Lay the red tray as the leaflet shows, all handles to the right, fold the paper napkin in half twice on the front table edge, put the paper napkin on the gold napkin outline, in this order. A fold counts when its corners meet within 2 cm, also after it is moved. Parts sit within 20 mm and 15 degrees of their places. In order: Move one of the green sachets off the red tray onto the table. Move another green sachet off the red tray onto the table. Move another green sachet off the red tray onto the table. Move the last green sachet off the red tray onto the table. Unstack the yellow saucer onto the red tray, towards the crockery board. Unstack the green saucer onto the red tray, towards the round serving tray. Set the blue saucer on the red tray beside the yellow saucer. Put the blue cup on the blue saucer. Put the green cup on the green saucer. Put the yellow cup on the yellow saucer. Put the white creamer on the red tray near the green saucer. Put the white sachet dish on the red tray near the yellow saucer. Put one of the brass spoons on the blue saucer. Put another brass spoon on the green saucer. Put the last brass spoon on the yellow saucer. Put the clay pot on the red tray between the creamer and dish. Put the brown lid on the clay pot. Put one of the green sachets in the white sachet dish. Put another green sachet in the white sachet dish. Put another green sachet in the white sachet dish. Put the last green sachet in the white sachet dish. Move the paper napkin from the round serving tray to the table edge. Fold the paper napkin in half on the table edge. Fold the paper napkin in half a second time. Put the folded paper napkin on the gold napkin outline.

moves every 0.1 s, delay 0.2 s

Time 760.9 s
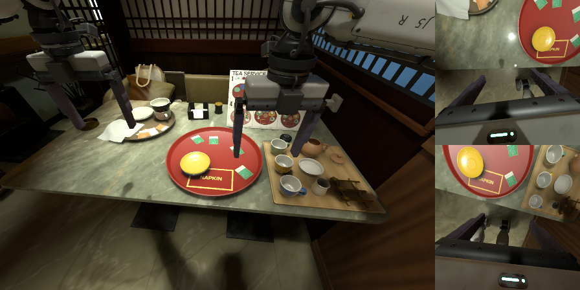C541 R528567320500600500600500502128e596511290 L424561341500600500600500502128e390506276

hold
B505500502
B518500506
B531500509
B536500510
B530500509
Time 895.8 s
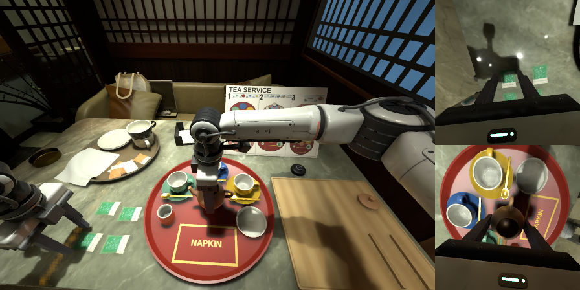C541 R493616319501600500496500400087e566539305 L400623293500600500505500600055e362539230

R500504500
R500500500500501500500
hold
R501499500500500500500
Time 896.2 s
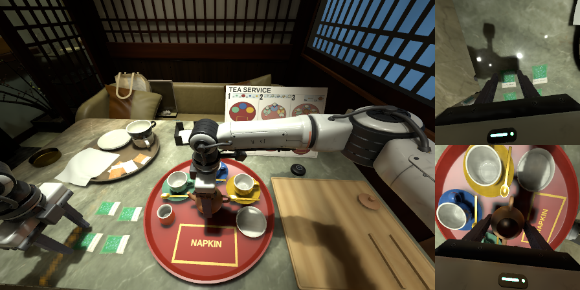C541 R493620319500600500495500400087e566541305 L400623293500600500505500600055e362539230

R501500500
R500505500
R500510500500500500513
R500508500
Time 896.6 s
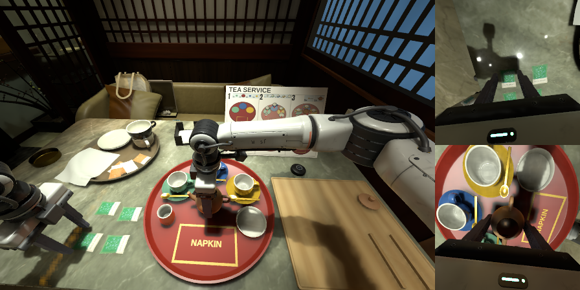C541 R493621319500600500495500400087e566541305 L400623293500600500505500600055e362539230

hold
hold
R500497500
R500484500
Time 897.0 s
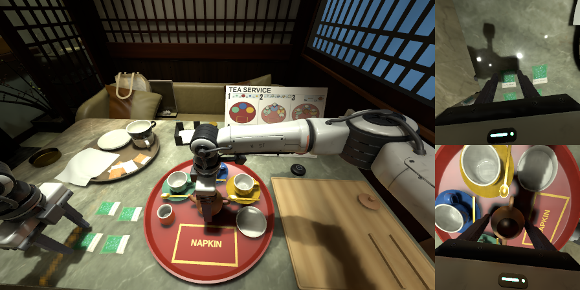C541 R493623319500600500495500400100e566542305 L400623293500600500505500600055e362539230

R502469500
R513457500
R527454501500500500460
R542465501500500500460
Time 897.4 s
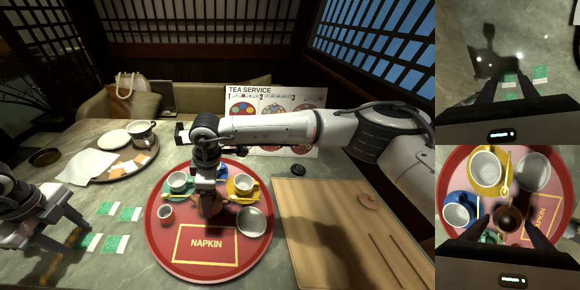C541 R496611320500600500495500400100e569536305 L400623293500600500505500600055e362539230

R554479501499500500460
R560490501499500499460
R562497501500500499472e553497477
R562500501e550497473
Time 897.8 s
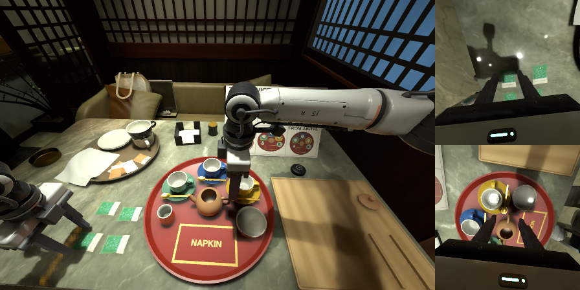C541 R517600320499600500495500400060e590531299 L400623293500600500505500600055e362539230

R562500501
R562501501
R562500501
R562500501
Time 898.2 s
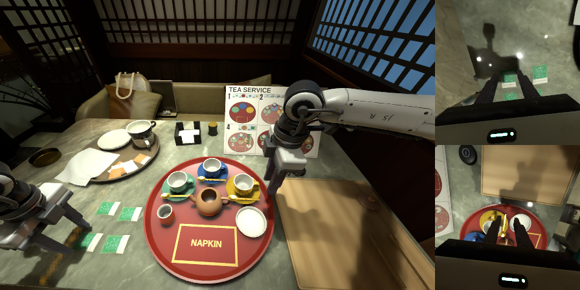C541 R545600321499600501495501400036e612531285 L400623293500600500505500600055e362539230

R561500502
R561500502
R562500501
R562500501e518500466
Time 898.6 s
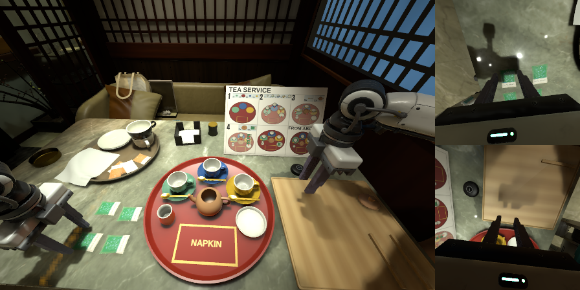C541 R572600321499600500495500400036e626534268 L400623293500600500505500600055e362539230

R561500501
R561500502
R561502501
R561507501
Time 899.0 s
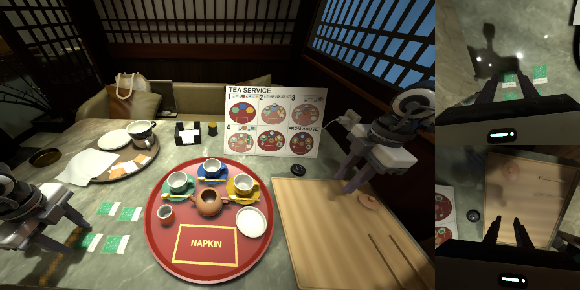C541 R600600322499600500495500400036e633535254 L400623293500600500505499600055e362539230

R557514501
R545523501
R532529501
R517527501
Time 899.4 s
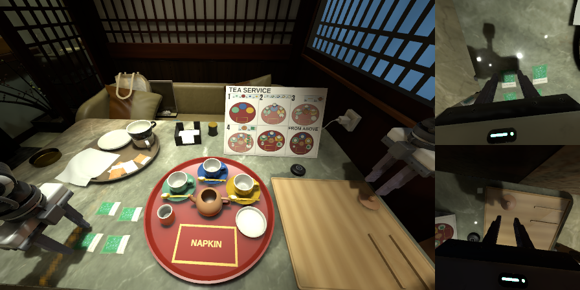C541 R624606322499600500495500400036e635537248 L400623293500600500505500600055e362539230

R507521501
R502512501
hold
hold
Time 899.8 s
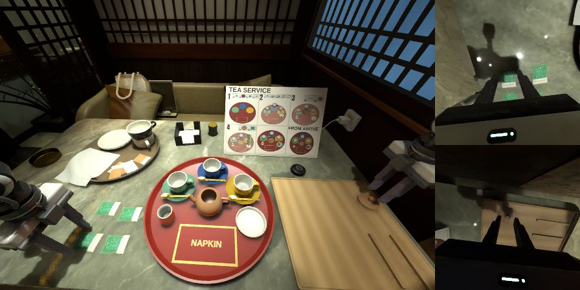C541 R629615322500600500495500400036e635539248 L400623293500600500505500600055e362539230

R499500500
hold
hold
R500508499
R500515499
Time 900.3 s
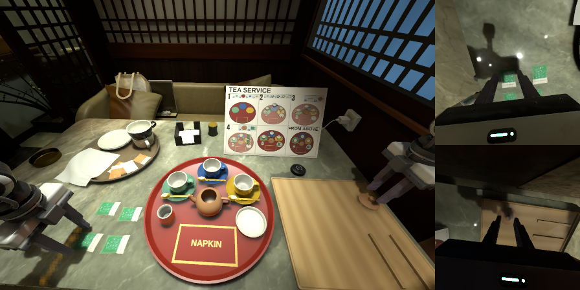C541 R629616322500600500495500400036e635539248 L400623293500600500505500600055e362539230

R500516500
R499512500500500500464
R499506500
hold
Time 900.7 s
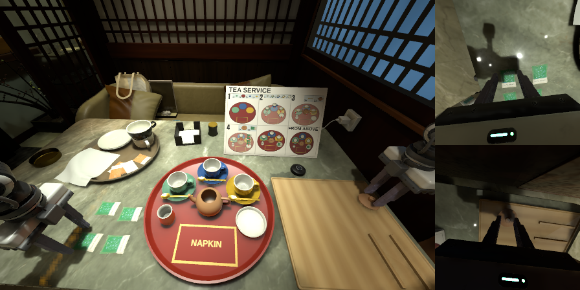C541 R629621322500600500495500400036e635540248 L400623293500600500505500600055e362539230

hold
hold
hold
R500498500
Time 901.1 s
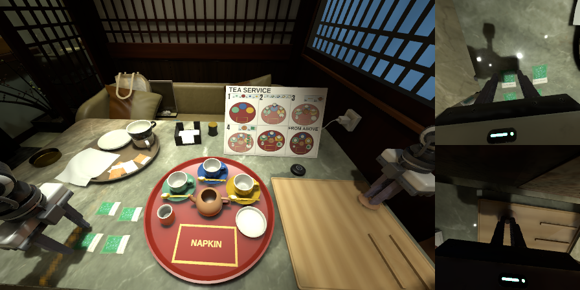C541 R629622322500600500495500400014e635540248 L400623293500600500505500600055e362539230

R499486500
R496471500
R486460500
R473457499
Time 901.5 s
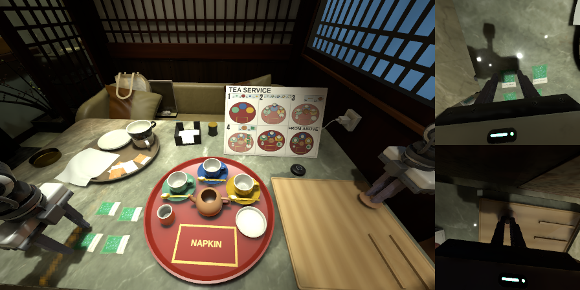C541 R628616322500600501495501400014e635539247 L400623293500600500505500600055e362539230

R460466499499500500500e498491508 Le500500499
R449479499e496491513
R444490500
R442497499
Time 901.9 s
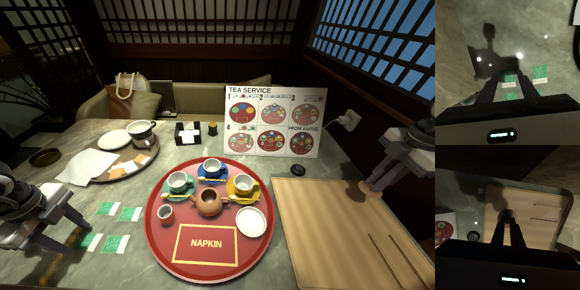C541 R611601322501600500495500400014e634536250 L400623293500600500505500600055e362539230

R442499499
R442500499
R441500499
R442500499e482495532
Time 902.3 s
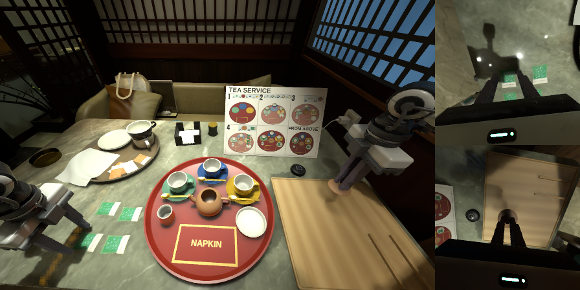C541 R585600321501600500495500400014e630535261 L400623293500600500505500600055e362539230

R442500499e478494534
R442500499e474495535
R442500499e470495535
R442500499e467496534
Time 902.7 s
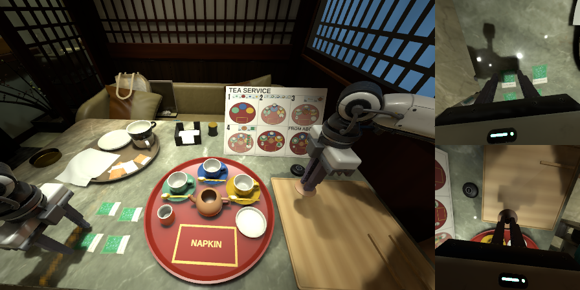C541 R559600321501600500495500400014e620533277 L400623293500600500505500600055e362539230

R442500499e463497533
R442500499e460498531
R442500499e455499529
R442500500e454498525
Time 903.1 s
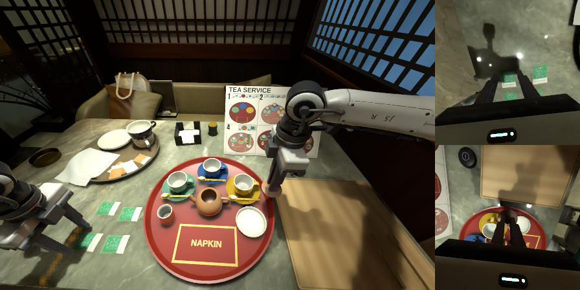C541 R534600320501600500495500400014e603531292 L400623293500600500505500600055e362539230

R442500500e450499522
R443501499e449500518
R448503499e453501513
R456505499e461502508
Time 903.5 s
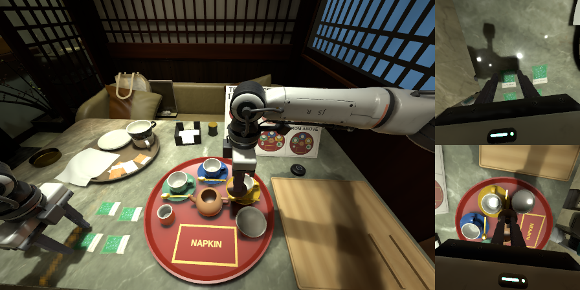C541 R508601320501600499495499400014e580530302 L400623293500600500505500600055e362539230

R470509500
R483511500
R492508500
hold
